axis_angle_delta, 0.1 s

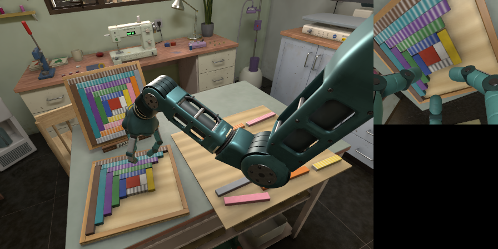R 521 179 153, 10 21 -97, -99 -6 -11, 43, tips 0 -30 153, 26 15 152, -26 15 153. Base. Camera 73 330 583, 64 -48 -60, -64 -76 -7

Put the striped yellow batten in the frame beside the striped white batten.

position: -1.1 -1.6 -0.2; rotation: -0.76 0.28 -0.59 1.7; gripper: 5.8; thumb: 0.0 -0.8 0.0; index: 0.7 0.4 0.0; middle: -0.7 0.4 0.0
base: 0.0 0.0 0.0
